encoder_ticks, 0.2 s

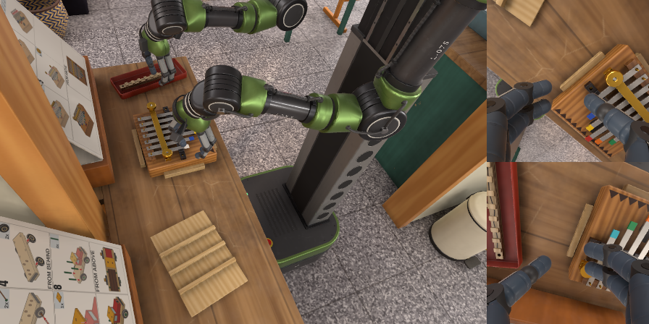R joints -8 1 102 -38 -89 -111, 495 -231 147, 0 1 -100, -42 91 0, 35, tips 0 -27 145, 12 25 146, -12 25 146. L joints -17 -2 106 21 -69 147, 480 61 153, 0 0 -100, 67 -75 0, 35, tips 0 26 146, 12 -25 147, -12 -25 147. Torso joints 814. Base. Camera 618 556 808, -30 -51 -81, -92 36 12
1958,2060,3206,1619,1033,789,35,0,-27,145,12,25,146,-12,25,146,1857,2025,3255,2287,1257,3724,35,0,26,146,12,-25,147,-12,-25,147,814,0,0,2048

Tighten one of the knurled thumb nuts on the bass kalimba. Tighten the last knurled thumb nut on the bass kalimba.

1977,2040,3247,1619,1026,761,35,0,-26,145,12,26,146,-12,25,146,1857,2026,3254,2287,1258,3724,34,0,26,146,12,-26,147,-12,-25,147,814,0,0,2048
